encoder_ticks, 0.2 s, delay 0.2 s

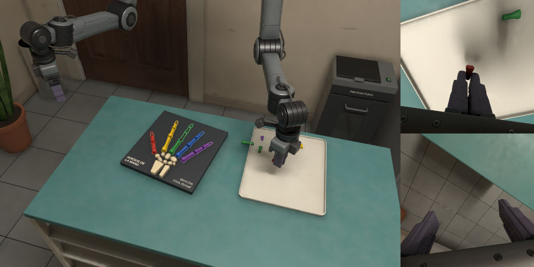R joints 29 3 0 79 9 -108 22, 583 -277 187, 0 0 -100, 52 85 0, 94. L joints 3 4 30 93 14 -98 35, 389 484 73, 0 0 -100, -98 19 0, 8. Torso joints 574. Base. Camera 1099 608 892, -60 -36 -72, -51 86 0
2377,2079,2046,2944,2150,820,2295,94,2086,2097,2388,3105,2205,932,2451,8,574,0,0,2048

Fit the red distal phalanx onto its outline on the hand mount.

2377,2079,2046,2944,2150,820,2295,94,2045,2045,2307,3175,2047,925,2236,0,574,0,0,2048
